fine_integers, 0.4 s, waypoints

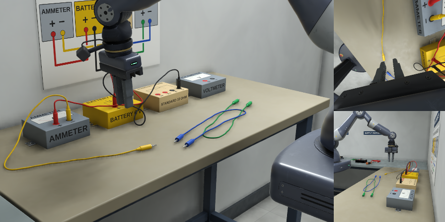R 575 138 128, -1 -11 -99, 99 -13 1, 22. Camera -202 862 472, 63 -71 -33, -75 -66 1
57461,13839,12840,23020,20113,-1226,2214

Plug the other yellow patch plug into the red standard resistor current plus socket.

53645,13704,7755,19001,20461,-4134,2214
